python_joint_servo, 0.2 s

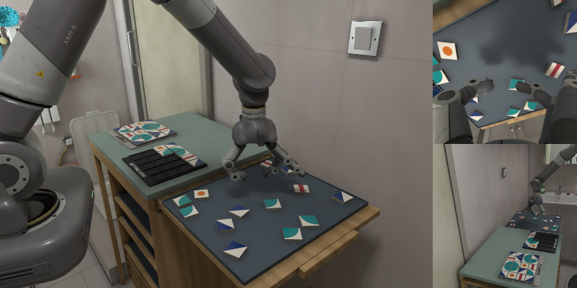R joints -16 29 0 107 -14 51 9, 570 147 904, 2 0 -100, 100 -9 2, 41, tips 0 -33 158, 30 122 159, 0 31 161, -30 122 159. Torso joints 725. Base. Camera 285 -550 1341, 23 88 -41, 96 -27 -3
arm.servo_j([-0.278, 0.499, 0.008, 1.861, -0.252, 0.887, 0.156])
arm.gripper.move(0.041)
arm.move_thumb(0.000, -0.033, 0.158)
arm.move_index(0.030, 0.122, 0.159)
arm.move_middle(0.000, 0.031, 0.161)
arm.move_ring(-0.030, 0.122, 0.159)
torso.move(0.725)
base.move(0.000, 0.000, 0.000)

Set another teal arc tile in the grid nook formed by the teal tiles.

arm.servo_j([-0.204, 0.529, -0.019, 1.809, -0.240, 0.902, 0.114])
arm.move_index(0.030, 0.126, 0.156)
arm.move_ring(-0.030, 0.125, 0.156)
